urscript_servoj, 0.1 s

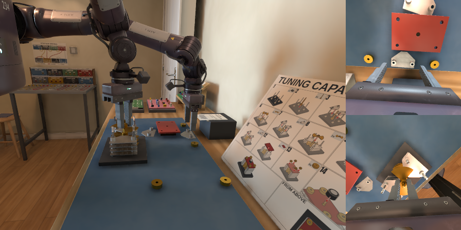R joints 120 9 -119 109 -58 20 -121, 403 -4 956, 0 0 -100, -78 -62 0, 17. L joints 98 -7 -138 36 -63 43 -48, 652 81 910, -1 0 -100, 14 99 0, 84. Torso joints 731. Base. Camera 380 -562 1148, 29 91 -29, 96 -29 4
servoj([2.0912, 0.1604, -2.0841, 1.9026, -1.0152, 0.3540, -2.1056]) # right
rq_move(217) # right
servoj([1.7042, -0.1177, -2.4094, 0.6214, -1.1042, 0.7557, -0.8445]) # left
rq_move(61) # left
set_torso([0.731])
set_base([0.000, 0.000, 0.0000])

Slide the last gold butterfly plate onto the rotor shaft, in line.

servoj([2.0692, 0.1530, -2.0979, 1.8971, -1.0040, 0.3295, -2.1063]) # right
rq_move(225) # right
set_base([0.000, 0.000, -0.0002])
